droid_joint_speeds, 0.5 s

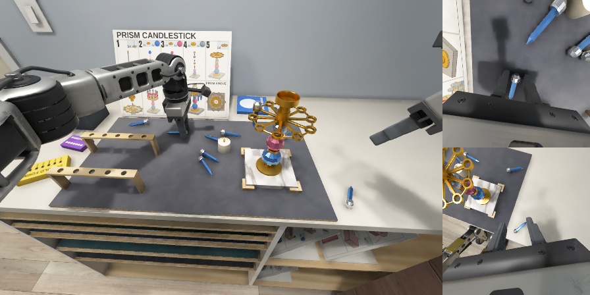R joints 126 81 -110 122 -81 76 10, 408 -296 190, 36 23 -90, 52 -85 0, 42. L joints 86 18 -93 48 -88 83 -60, 595 154 28, 0 -4 -100, -100 1 0, 30. Torso joints 335. Base. Head 3 44. Camera 122 5 412, 72 4 -69, 6 -100 0

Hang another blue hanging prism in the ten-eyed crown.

[0.00, 0.00, 0.00, 0.00, 0.00, 0.00, 0.00, 0.62, -0.01, 0.00, 0.00, -0.01, 0.00, -0.01, 0.00, 0.92, 0.000, 0.000, 0.000, 0.000, 0.00, 0.00]
